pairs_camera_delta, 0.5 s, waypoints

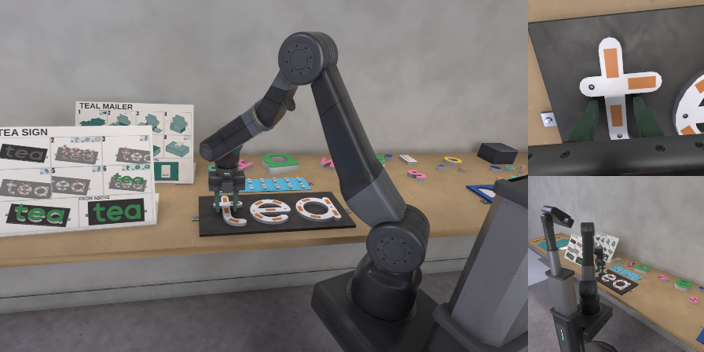R -121 101 1048, -6 90 44, 98 -3 19, 44. Base. Camera 586, 6 -90 -44

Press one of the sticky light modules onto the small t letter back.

position x=+2 y=-18 z=-6 rotation rx=-0.2 ry=+0.0 rz=+0.0 grip=-18 | base forward=+0 left=+0 turn_left=+0.0
